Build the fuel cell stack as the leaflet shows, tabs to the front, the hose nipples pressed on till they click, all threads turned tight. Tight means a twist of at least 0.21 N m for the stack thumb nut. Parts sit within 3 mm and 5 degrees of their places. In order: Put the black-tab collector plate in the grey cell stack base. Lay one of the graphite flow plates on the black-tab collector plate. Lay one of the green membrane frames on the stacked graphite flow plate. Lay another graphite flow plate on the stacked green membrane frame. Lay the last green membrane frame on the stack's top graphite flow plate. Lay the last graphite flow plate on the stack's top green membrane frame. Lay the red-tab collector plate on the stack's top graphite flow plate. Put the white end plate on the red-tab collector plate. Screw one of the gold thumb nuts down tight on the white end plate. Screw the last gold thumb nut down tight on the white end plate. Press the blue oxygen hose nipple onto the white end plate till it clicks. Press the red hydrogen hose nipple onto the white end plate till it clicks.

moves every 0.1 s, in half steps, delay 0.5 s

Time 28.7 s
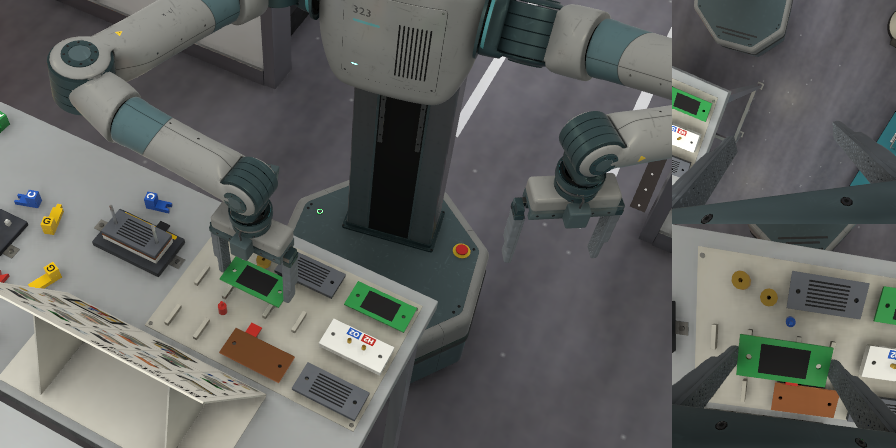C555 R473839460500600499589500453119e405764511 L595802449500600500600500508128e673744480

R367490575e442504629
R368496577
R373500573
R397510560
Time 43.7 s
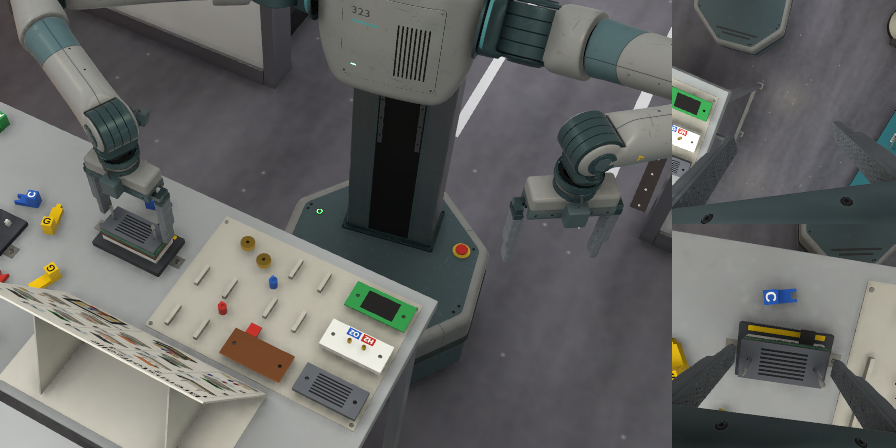C555 R419843492500600500588500453128e377767566 L595802449500600500600500508128e673744480

R641506453e559488368
R642508455499500498500e565490372
R643510457e574494372
R641512458e582496375
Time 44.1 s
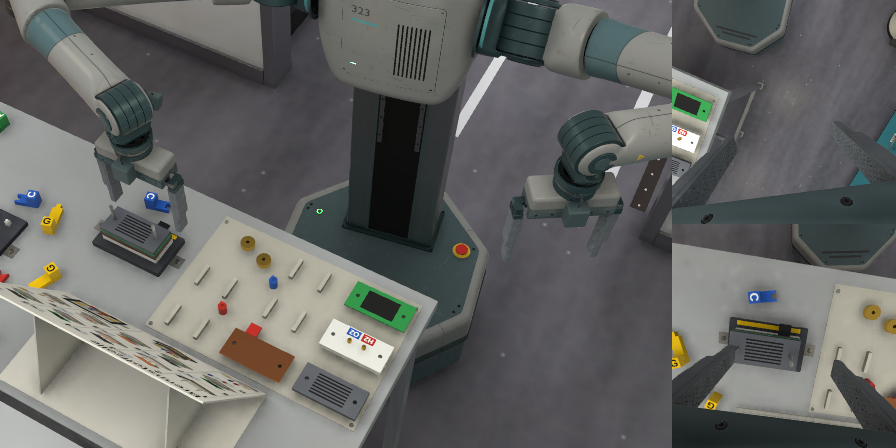C555 R429831488499600500588500453128e379762557 L595802449500600500600500508128e673744480

R641514458e590500378
R642514460e598504381
R642514460e603506388
R642512460e608506394
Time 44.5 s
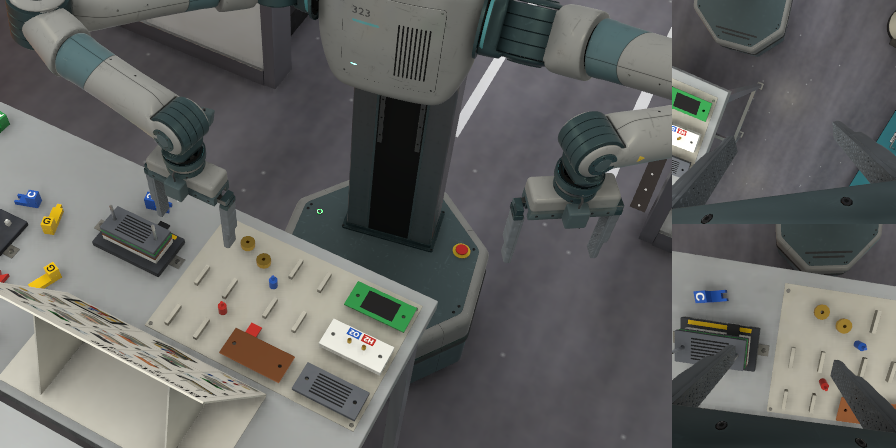C555 R451832480499600500588501453128e388759536 L595802449500600500600500508128e673744480

R642514460e613510400
R642514460e618510407
R642514460e620512415
R640514461e627510422
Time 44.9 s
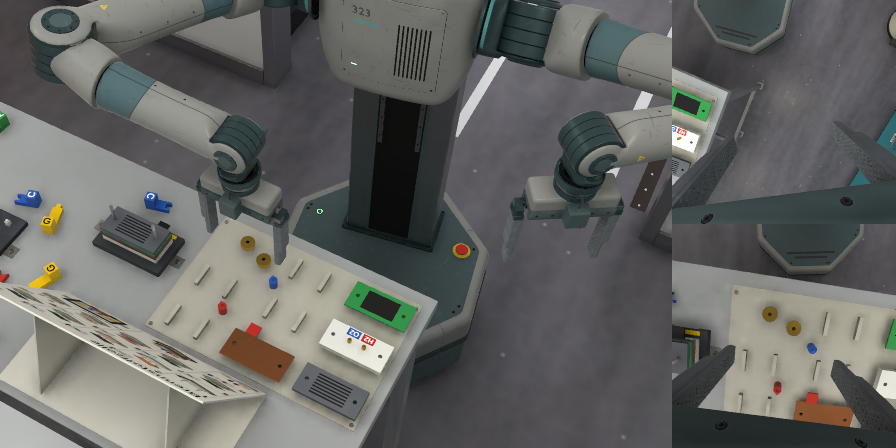C555 R473834473499600500588501453128e401758516 L595802449500600500600500508128e673744480

R639516459
R636524460
R627532465
R594544475
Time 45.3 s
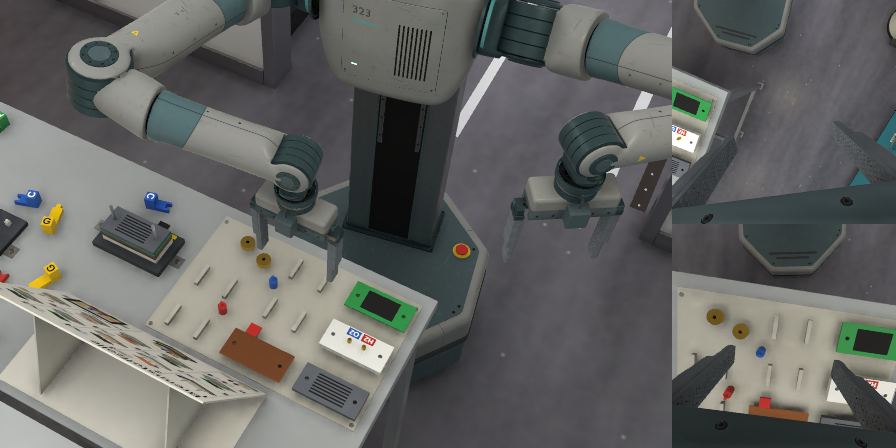C555 R496837466499600500588501453128e419759500 L595802449500600500600500508128e673744481

R555550486
R524540494
hold
hold
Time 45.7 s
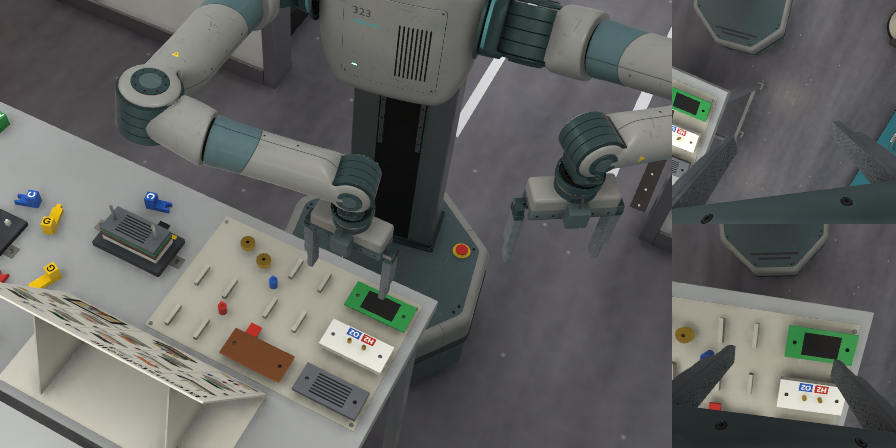C555 R518839460499600501588501453128e440760488 L595802449500600500600500508128e673744480

hold
hold
R499514503
R497530503
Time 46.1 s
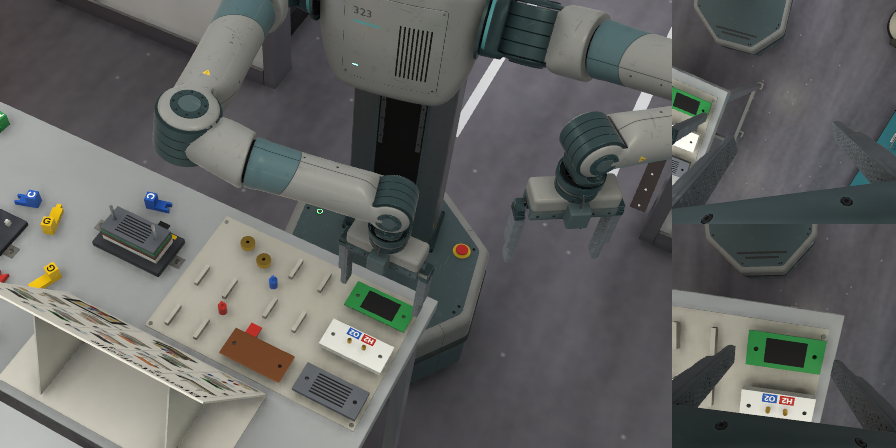C555 R531847456500600500588501453128e452766483 L595802449500600500600500508128e673744480

R496544502
R498546501
R499534503
hold
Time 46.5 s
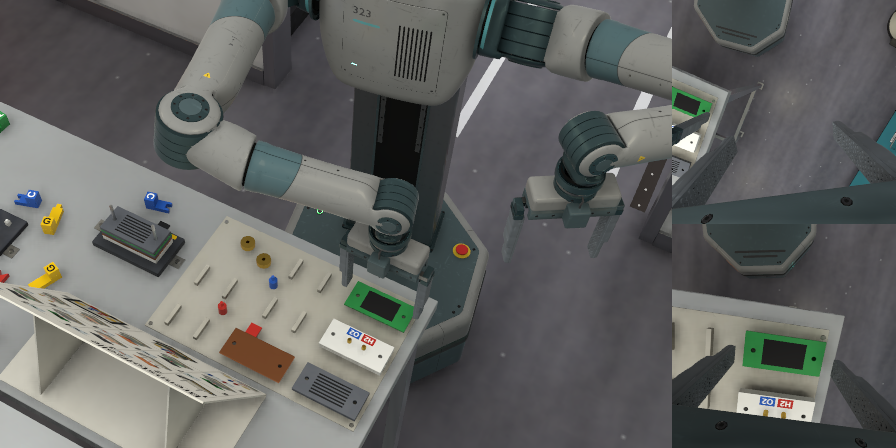C555 R531848456500600500588500453128e452766483 L595802449500600500600500508128e673744480

hold
R499500503500500500487
hold
hold
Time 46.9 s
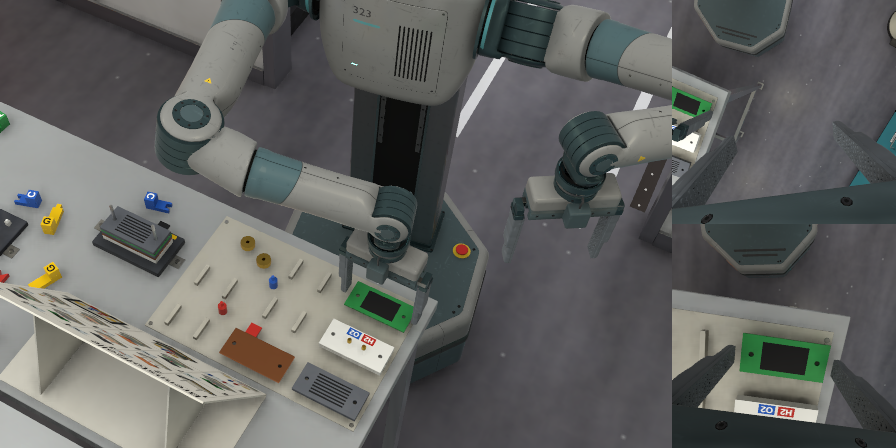C555 R531854456500600500588500453128e452770483 L595802449500600500600500508128e673744480

R499498503
R499498503500500500495
hold
hold
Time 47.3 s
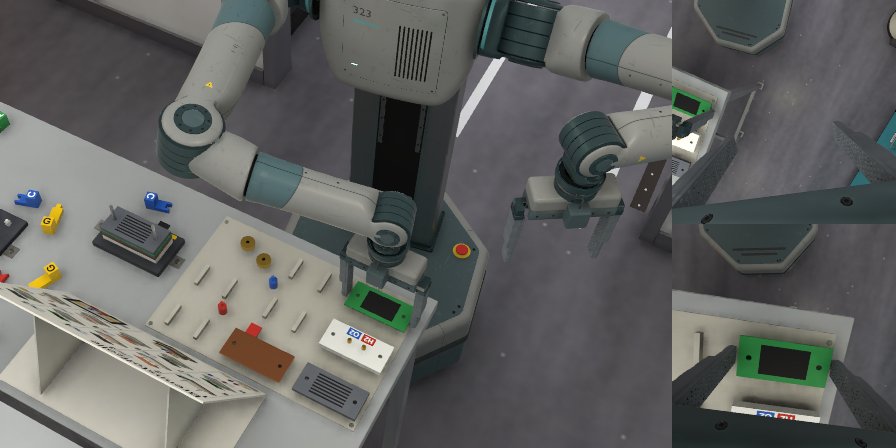C555 R531856456500600500588500453119e452772483 L595802449500600500600500508128e673744480

R499478503
R495454504
R474426510
R447414518
R410426530
R381446538e386464549
R362466545e376472561
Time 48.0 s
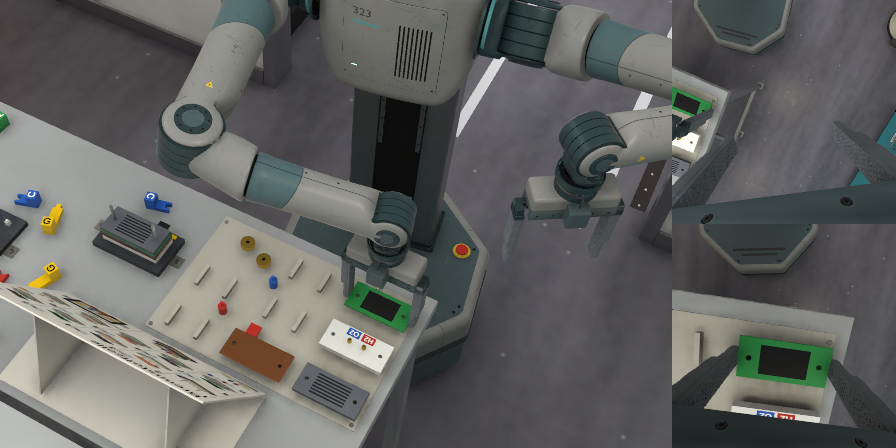C555 R531856456500600500588500453119e452771483 L595802449500600500600500508128e673744480

R357474547
R355476548
R355476548
R355476548
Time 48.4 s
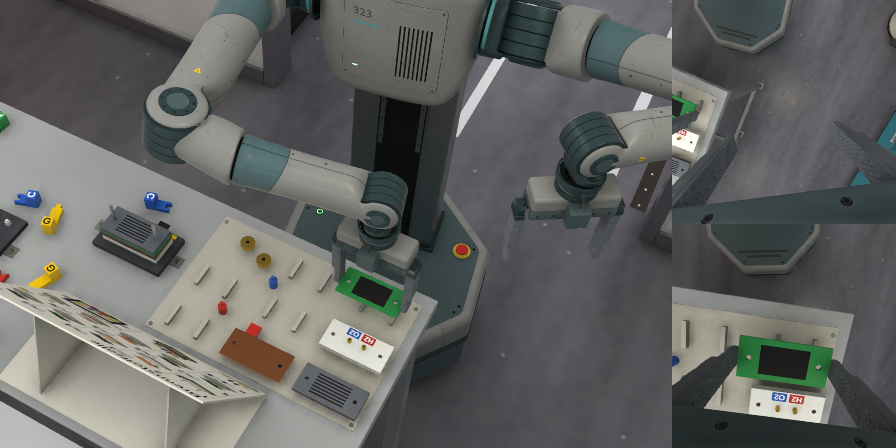C555 R525844458500600499588500453119e445764486 L595802449500600500600500508128e673744480

R355476548e387490600
R355478548e394490605
R355478548e399492612
R355478548e404498618
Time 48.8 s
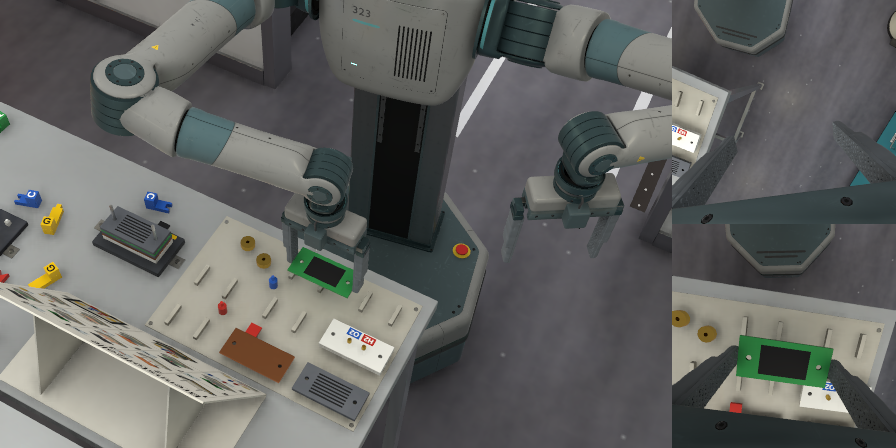C555 R503839464500600500588500453119e424760496 L595802449500600500600500508128e673744480

R354478546e409502625
R352480547e419504627
R353486549e428508627
R353490549e435514628
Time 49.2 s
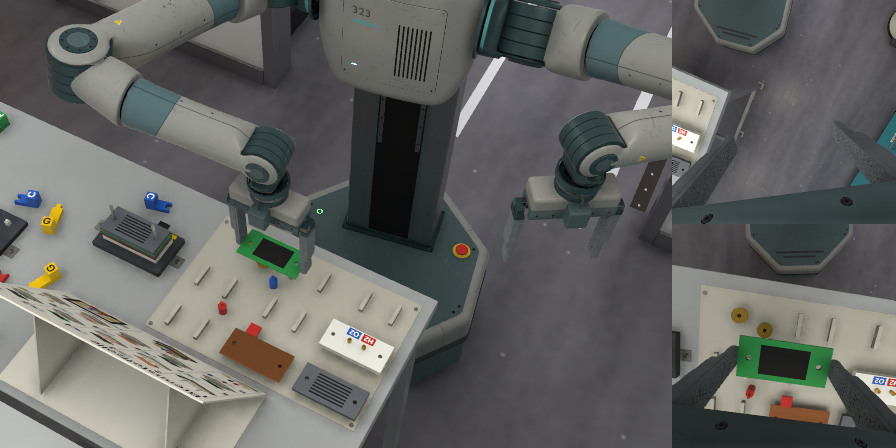C555 R480836471500600500588500453119e405759512 L595802449500600500600500508128e673744481

R355494548e446516623
R354496546e451518625
R360500546e463516613
R388510538
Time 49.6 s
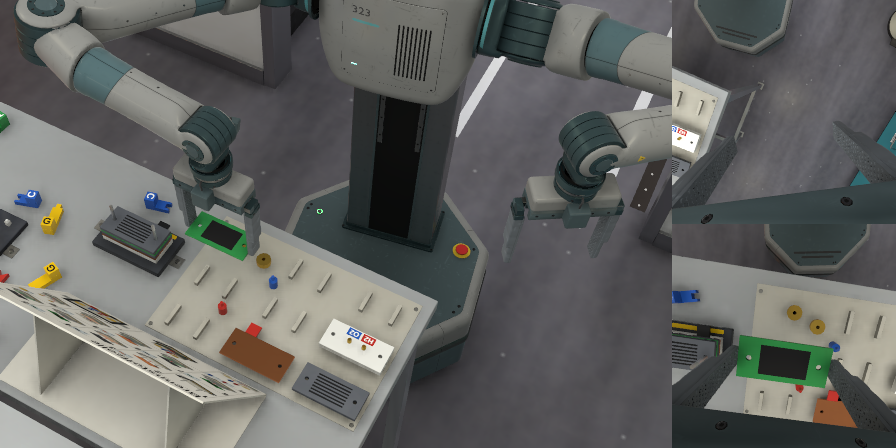C555 R457833478500600500588499453119e390758532 L595802449500600500600500508128e673744481

R420520527
R456518515
hold
R495504502
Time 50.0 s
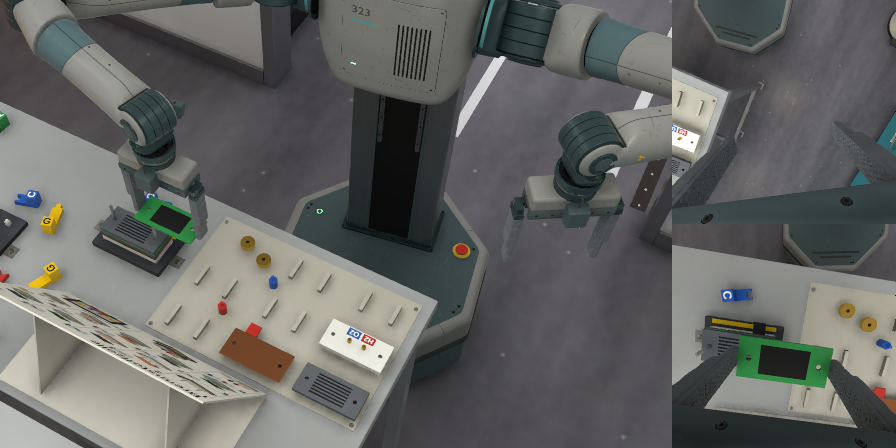C555 R434831486500600500588500453119e381761552 L595802449500600500600500508128e673744481

hold
hold
hold
hold
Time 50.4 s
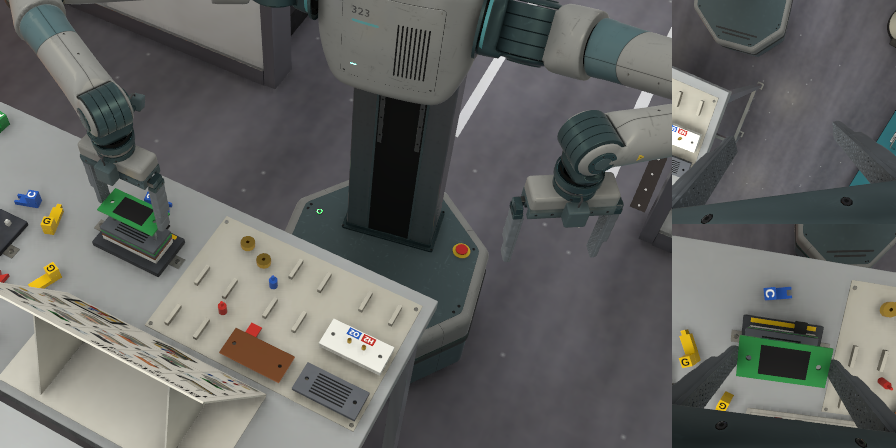C555 R418834491500600500588500453119e377763565 L594802449500600500600500508128e673744481

hold
hold
R503498501
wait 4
R499500503
R499506503
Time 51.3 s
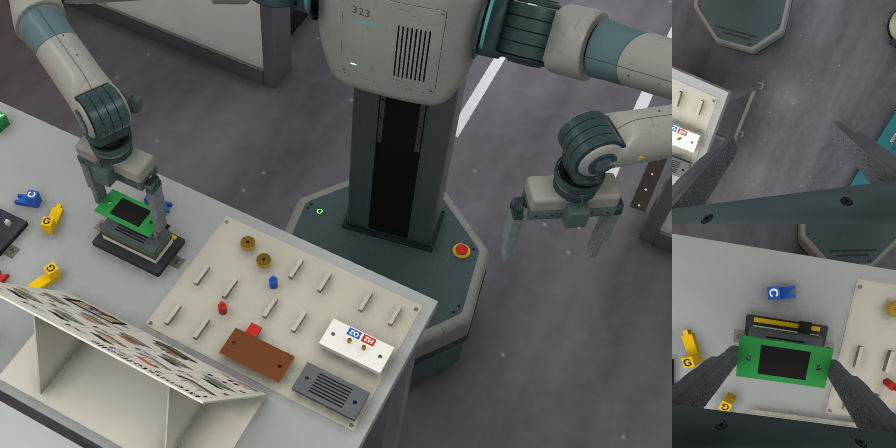C555 R418835491500600500588500453119e377764565 L595802449500600500600500508128e673744480

R499510503
R501512502
R501514502
R501514502
R501514502
R501514502
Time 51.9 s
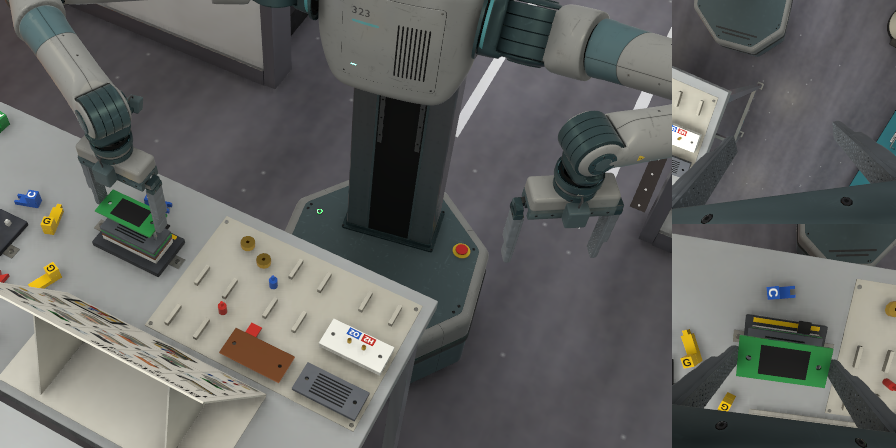C555 R418835491500600500588500453119e377764565 L595802449500600500600500508128e673744480

R501514502
R501514502
R501514502
R501514502
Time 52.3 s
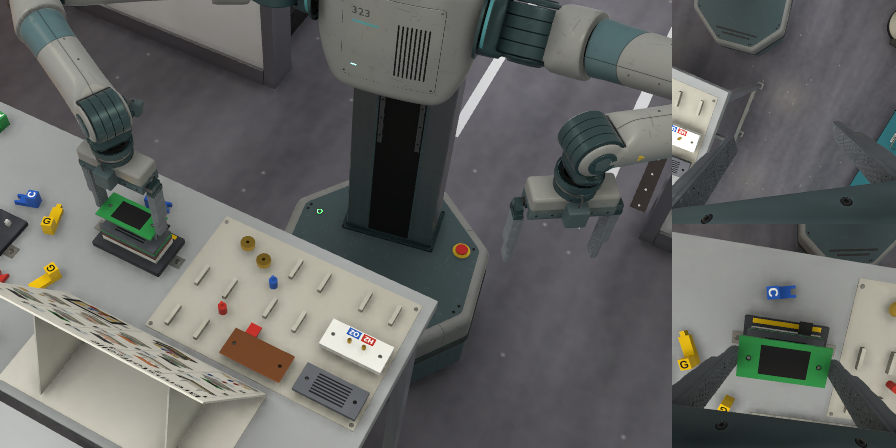C555 R418837491500600500588500453119e377765565 L595802449500600500600500508128e673744480

R501514502
R501514502
R501514502
R501514502
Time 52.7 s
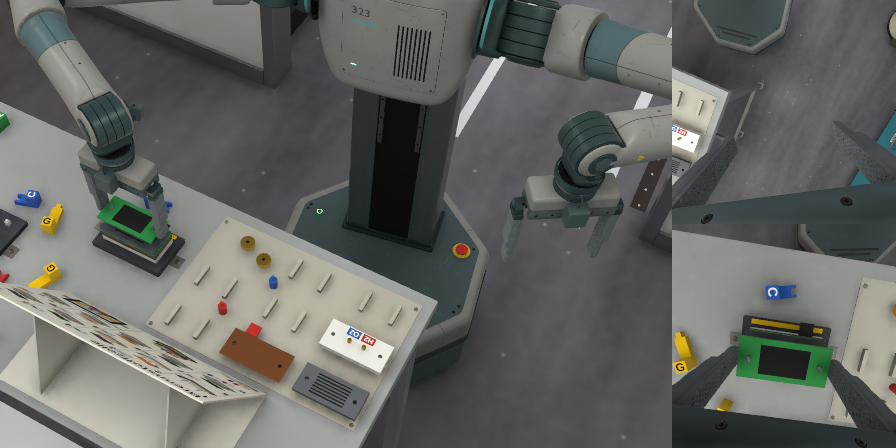C555 R418840491500600500588500453119e377766565 L595802449500600500600500508128e673744480

R501514502
R501514502
R501512502
R501512502
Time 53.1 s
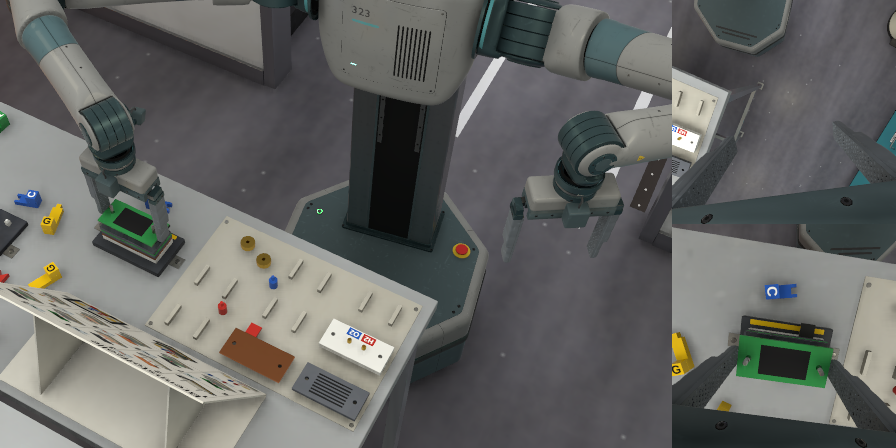C555 R418842491500600500588500453119e377767565 L595802449500600500600500508128e673744480

R501510502
hold
R501502502500500500510
hold
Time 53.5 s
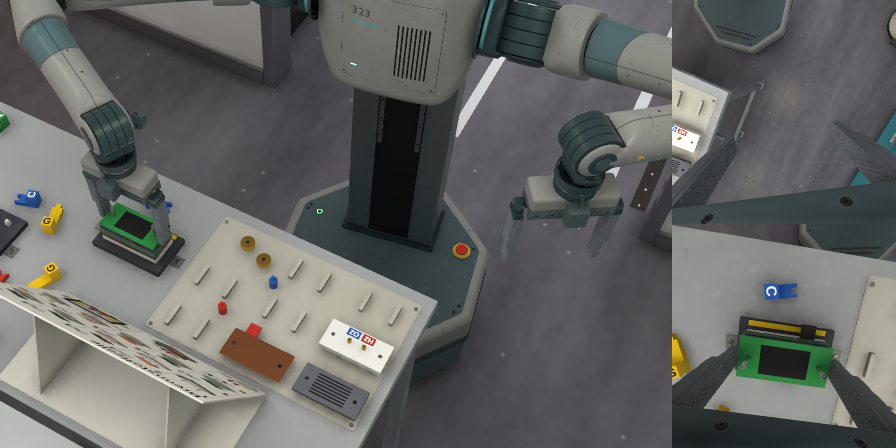C555 R418845491500600500588500453119e377768564 L595802449500600500600500508128e673744480

hold
hold
hold
hold
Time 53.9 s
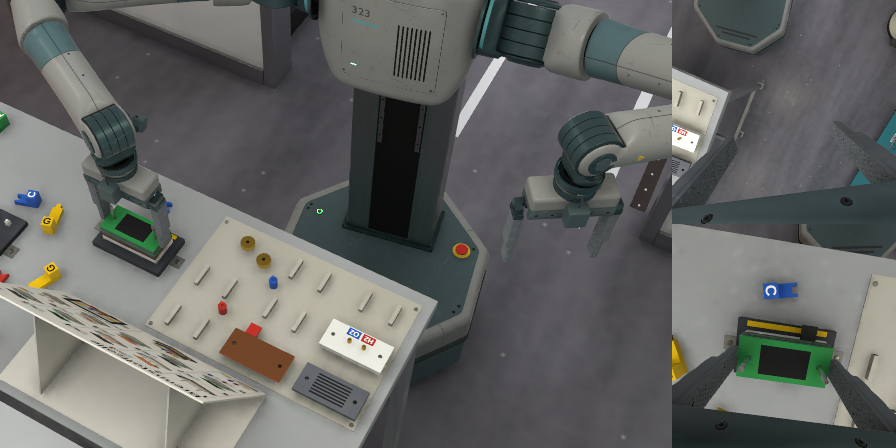C555 R418847491500600500588500453119e377769564 L595802449500600500600500508128e673744480

R501478502
R501456502
R505418496
R517398488e506456484
R547412463e516456444
R578446439e528464406
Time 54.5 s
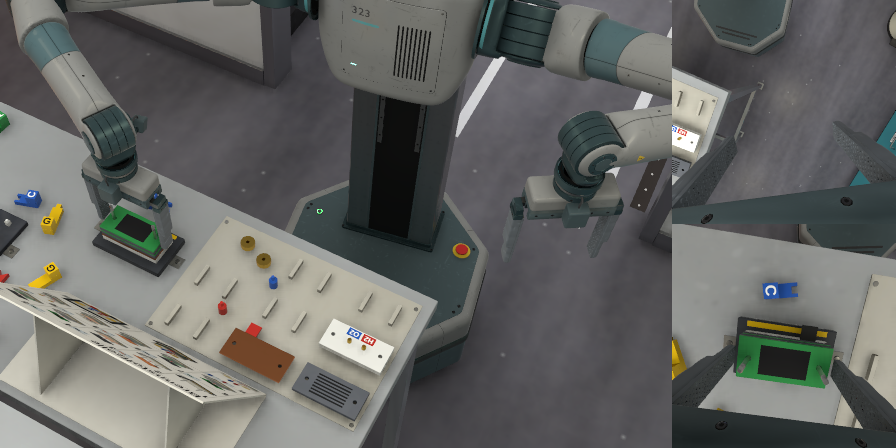C555 R418847491500600500588500453128e377769564 L595802449500600500600500508128e673744480

R601480417e542474374
R612496408e552482362
R614504407e559488364
R614506409e567490367
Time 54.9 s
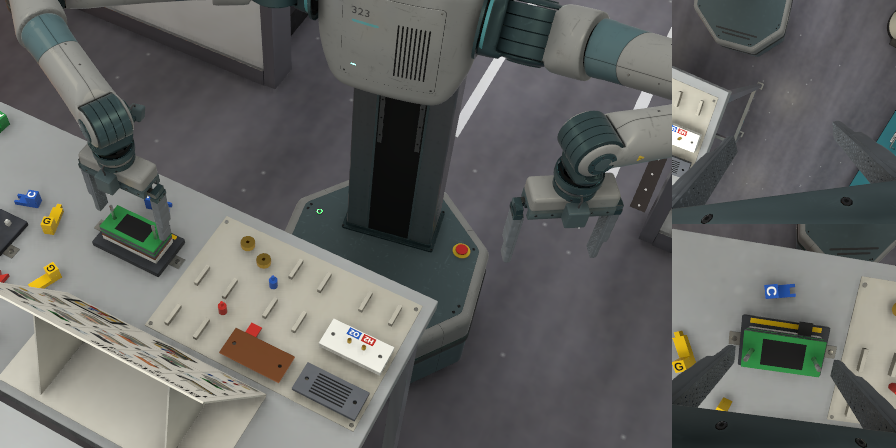C555 R419835489500600500588500453128e377763562 L594802449500600500600500508128e673744480

R614508409
R614510409
R614512409
R614514409
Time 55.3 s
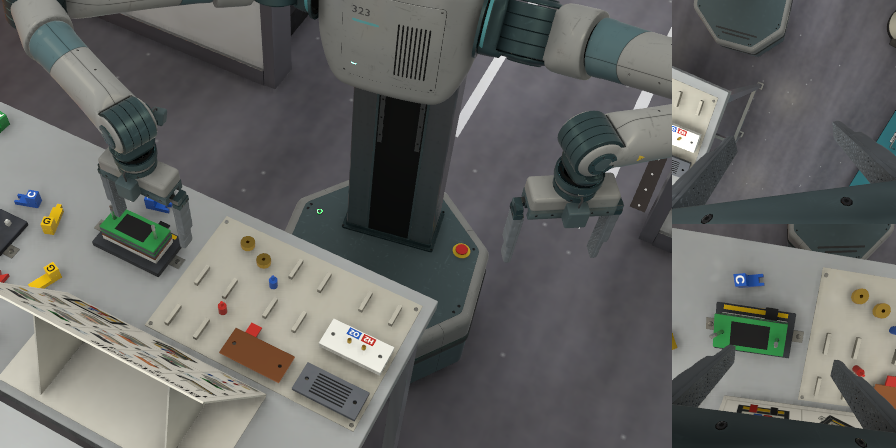C555 R432831479500600500588500453128e382760548 L595802449500600500600500508128e673744480

R614514407
R614514407e602508396
R614514409e608508403
R613512409
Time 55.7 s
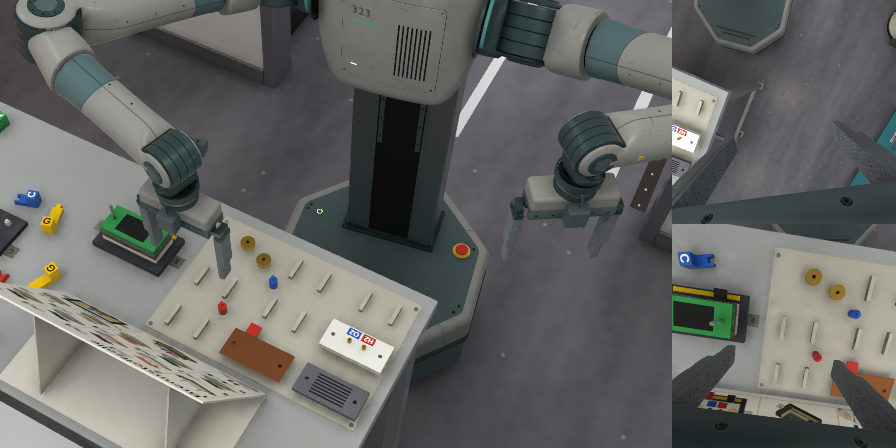C555 R450832464500600501588501453128e393759527 L595802449500600500600500508128e673744480

R613512409
R612512408
R612514408
R612516408
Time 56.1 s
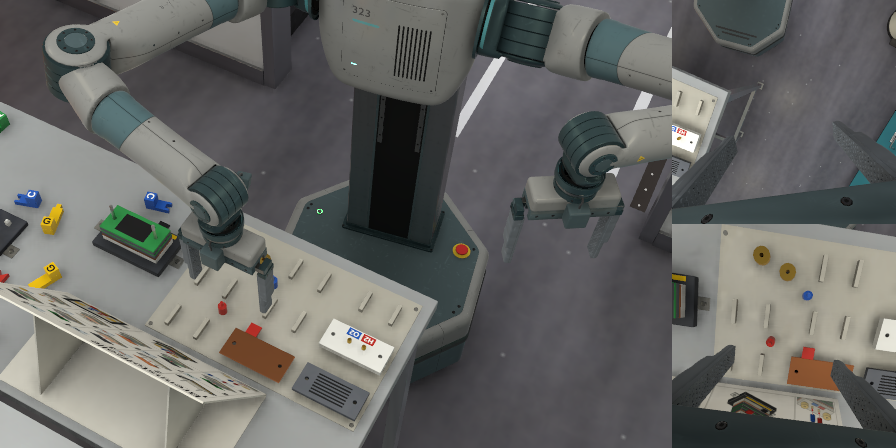C555 R470835447500600501588501453128e413760505 L595802449500600500600500508128e673744481

R609524411
R599534418
R572546441
R543550463
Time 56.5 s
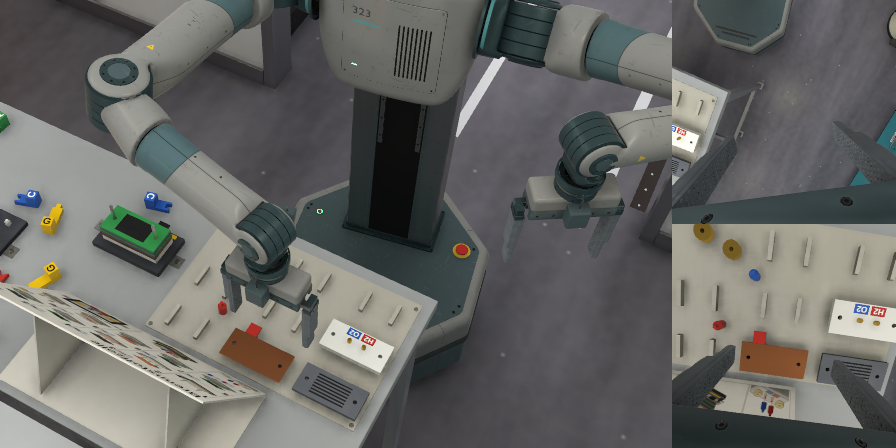C555 R486837434500600501588501453128e427762494 L595802449500600500600500508128e673744481

R516538486
R503522497
R498506501
hold
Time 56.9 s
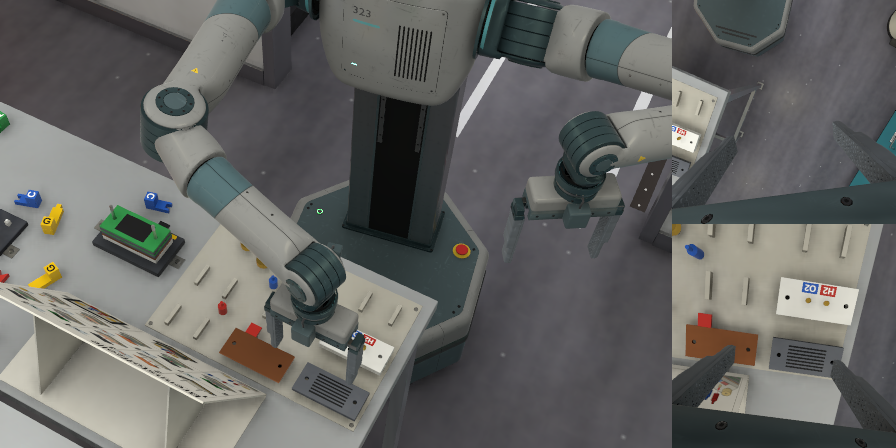C555 R503841419500600501588501453128e449766484 L595802449500600500600500508128e673744480

hold
hold
hold
R497498503
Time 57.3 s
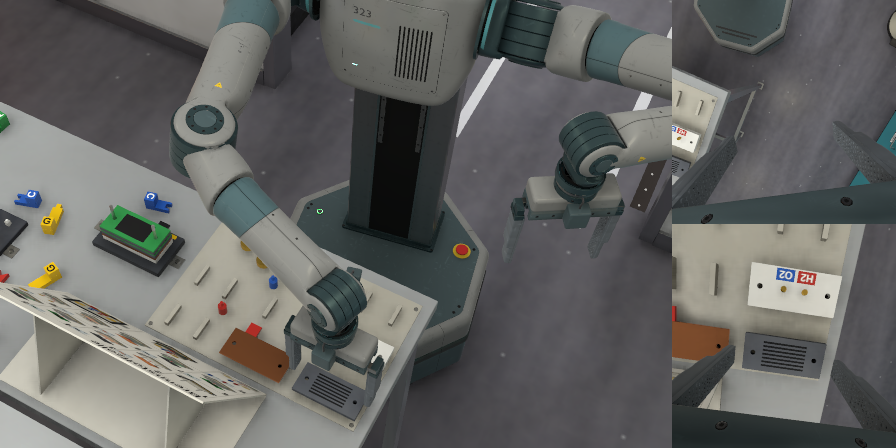C555 R509848414500600501588501453128e457771481 L595802449500600500600500508128e673744480

R495498504
hold
hold
hold
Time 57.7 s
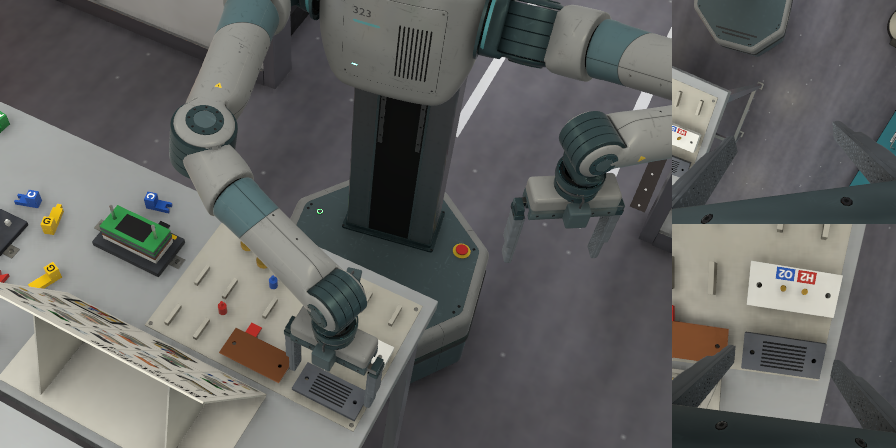C555 R509848414500600500588500453128e457771481 L595802449500600500600500508128e673744481

hold
R498512501
R499528498
R499542498
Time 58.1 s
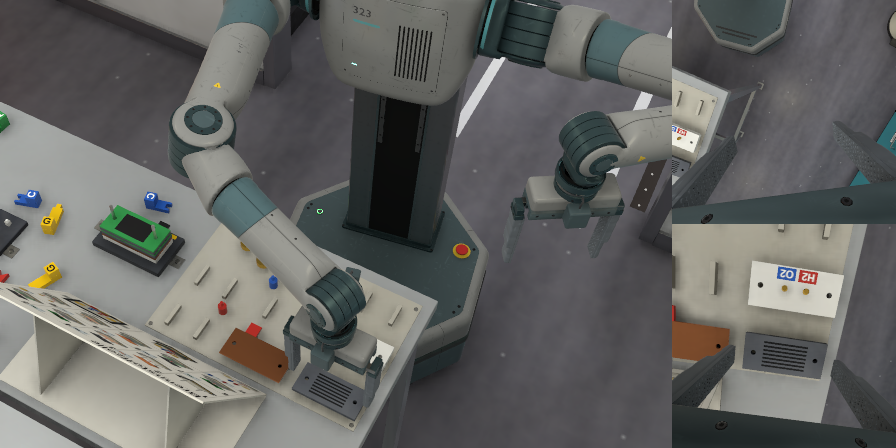C555 R509848414500600500588500453128e457771482 L595802449500600500600500508128e673744480

R500542500
R499530503
R497516503
hold
R497500503497500499487
hold
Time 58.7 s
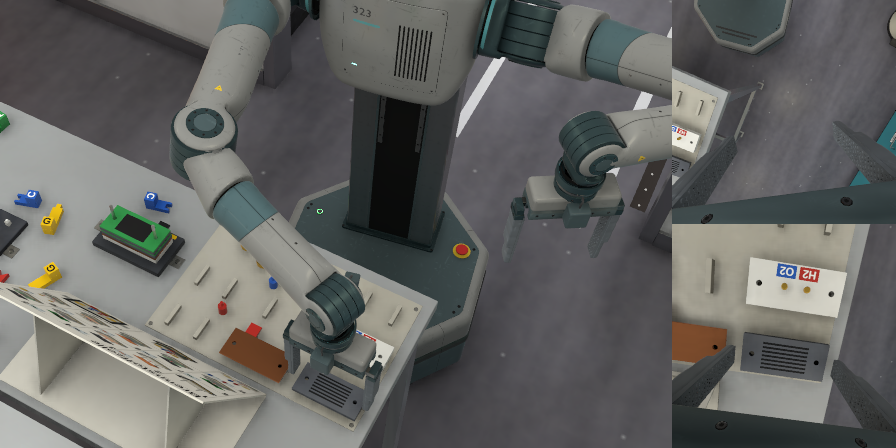C555 R509851414500600500588500453128e457773481 L595802449500600500600500508128e673744480

R499498503
R499498503500500500500
R499498503500500500495
hold
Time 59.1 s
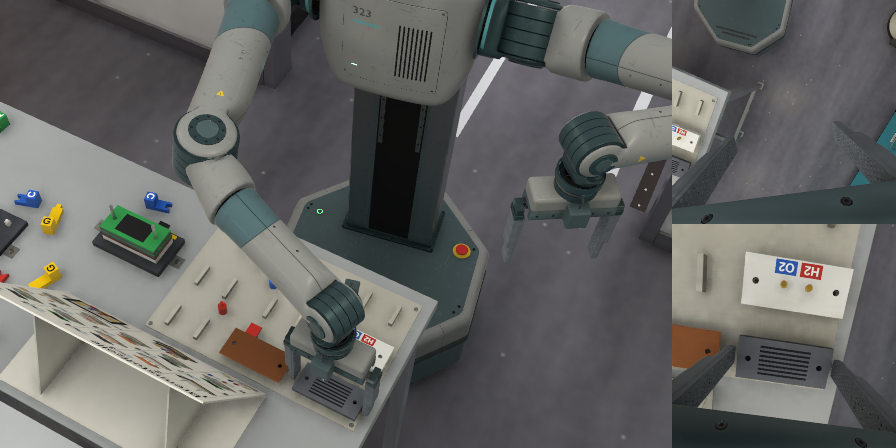C555 R509856414500600500588500453128e458776481 L595802449500600500600500508128e673744480

hold
R499478503
R495454504
R478426519
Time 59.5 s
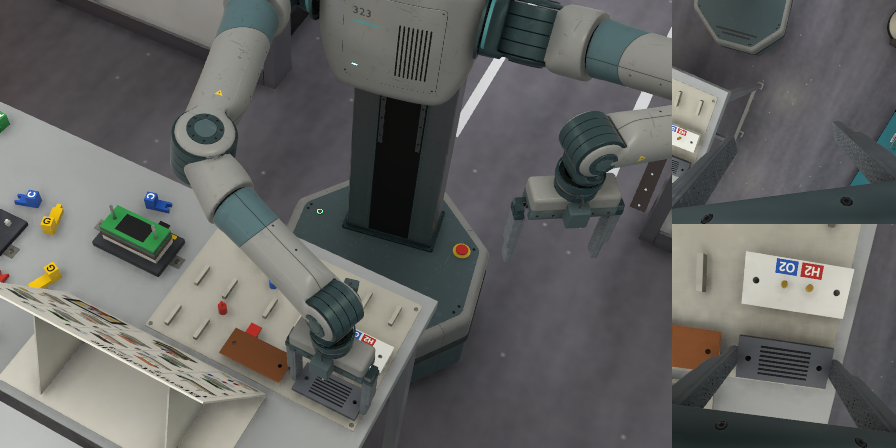C555 R508855414500600500588500453119e457775481 L595802449500600500600500508128e673744480

R456412540
R426424564e401446534
R404444583e380456546
R390464596e370466557
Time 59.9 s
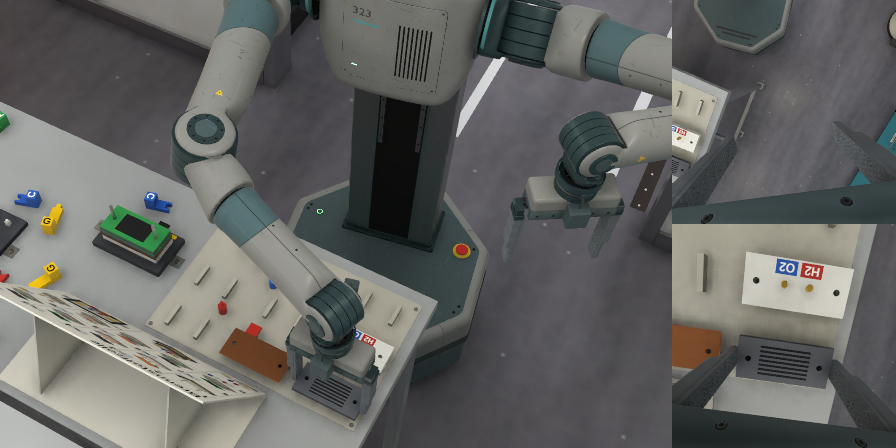C555 R508855414500600500588500453119e457775481 L595802449500600500600500508128e673744480

R383474601
R382476604
R382478604
R382476602
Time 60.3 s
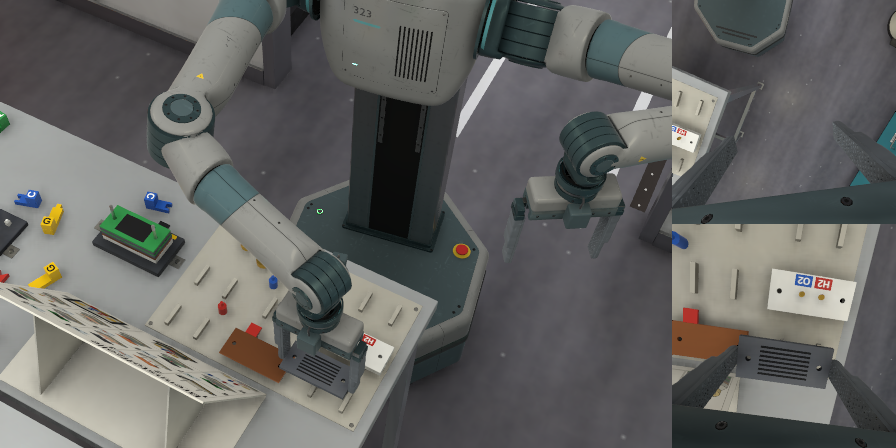C555 R500842421500600499588500453119e443766486 L595802449500600500600500508128e673744480

R382478602
R382478602
R382478602e400490605
R382476602e407486610
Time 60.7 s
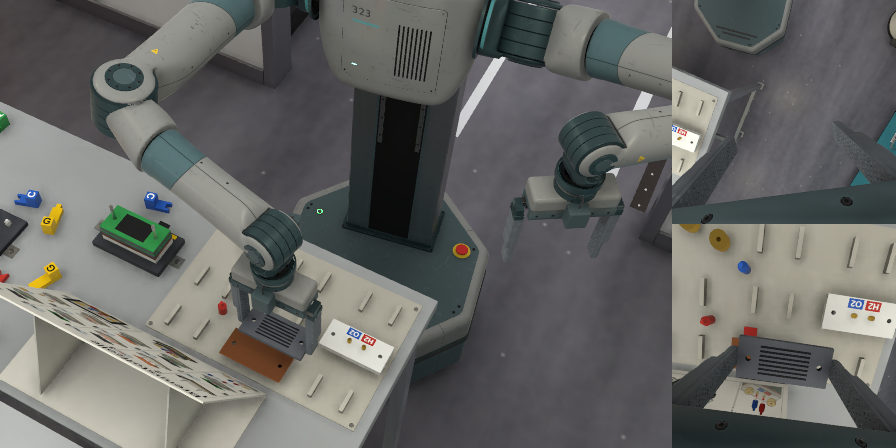C555 R484838435500600499588499453119e426762494 L595802449500600500600500508128e673744481

R382478602
R382480604
R382484604
R382490602
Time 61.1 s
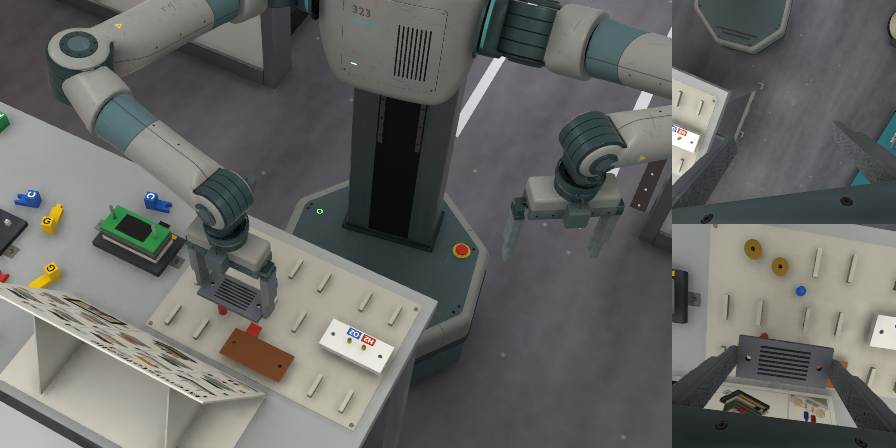C555 R465835450500600499588499453119e408761509 L595802449500600500600500508128e673744481

R382494602e438510634
R383496601
R388500597
R411510580
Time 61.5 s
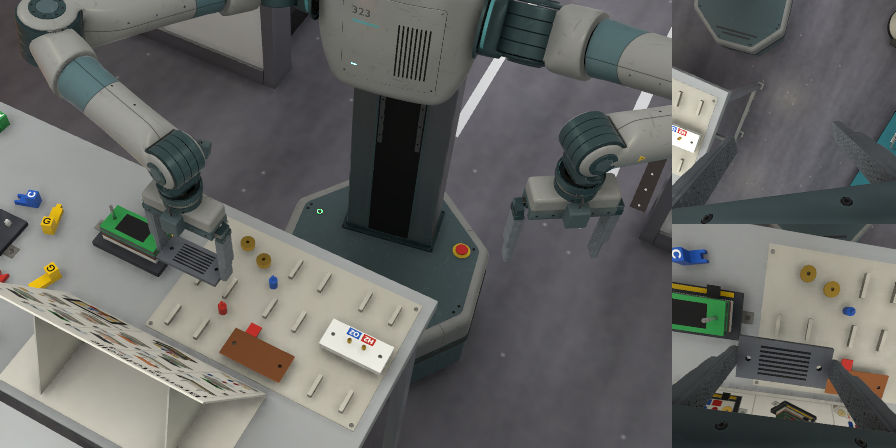C555 R447832466500600499588499453119e392759528 L595802449500600500600500508128e673744481

R436520558
R467520533
R485512516
hold
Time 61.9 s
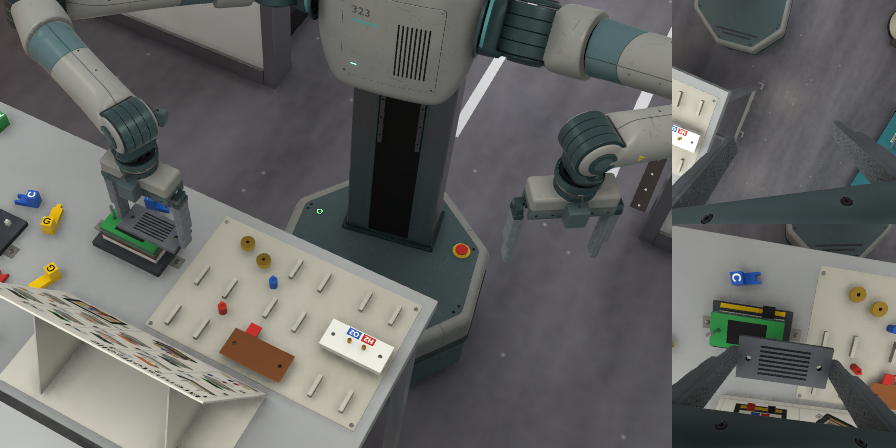C555 R426831484500600499588499453119e379761556 L595802449500600500600500508128e673744481

hold
hold
hold
hold
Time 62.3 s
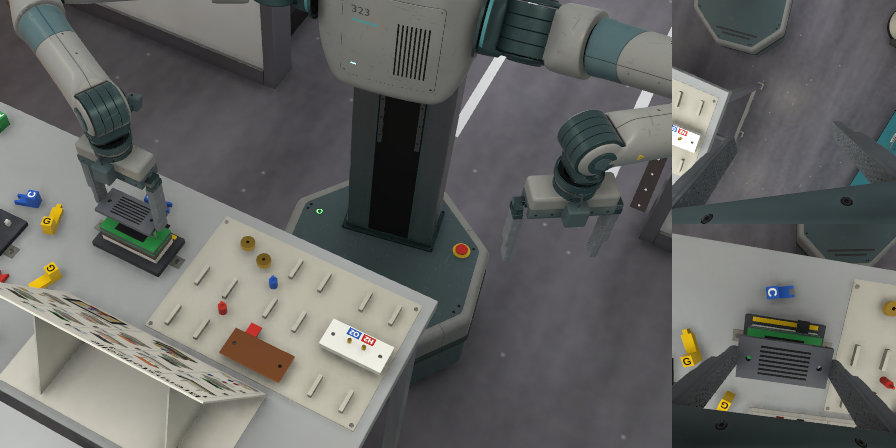C555 R418834491500600500588499453119e377764565 L594802449500600500600500508128e673744480

R502496499
hold
hold
R503498501
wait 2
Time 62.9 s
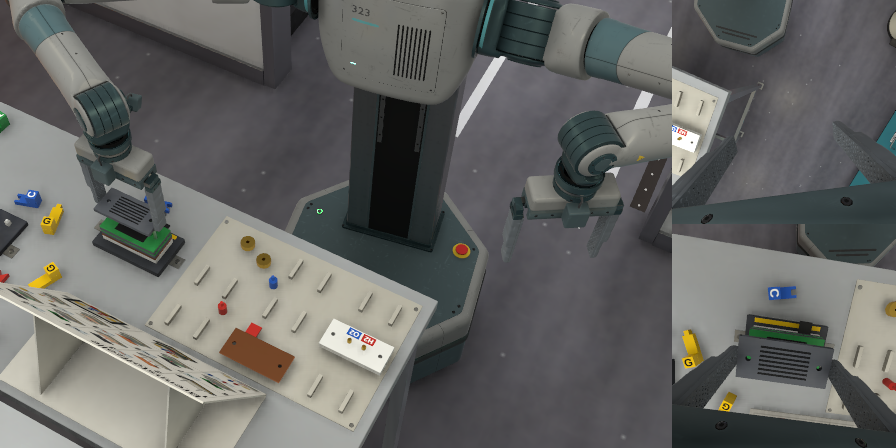C555 R417834491500600500588500453119e377764566 L595802449500600500600500508128e673744480

R501500502
R501504502
R501510502
R501512502
R501514502
R501514502
R501514502
